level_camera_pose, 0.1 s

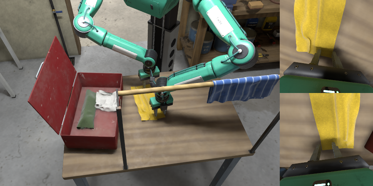R 45 1068 951, -2 100 -1, -95 -2 -31, 39. L 104 1070 755, -1 100 -1, 95 2 30, 38. Base. Camera 1091, 0 77 64, 100 0 0
R511767488498600499405498469039 L526767439499600499595502530038 B500500500

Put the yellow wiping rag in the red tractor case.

L526768439
